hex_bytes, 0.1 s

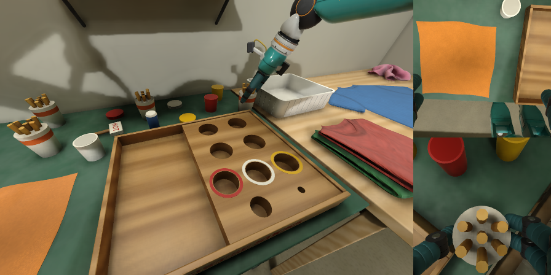R 137 203 463, -35 91 20, 50 0 86, 49, tips 0 -35 145, 12 31 146, -12 32 146. L -297 0 99, 0 100 0, 94 0 34, 126, tips 0 75 145, 12 -74 147, -12 -74 147. Base. Head -20 40. Camera 272, 0 64 76, 100 0 0

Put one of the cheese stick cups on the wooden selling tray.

82C7FA78C800800800B9E800800800800800800800800800800800800800800800000800800800800800800800800800800800800800800
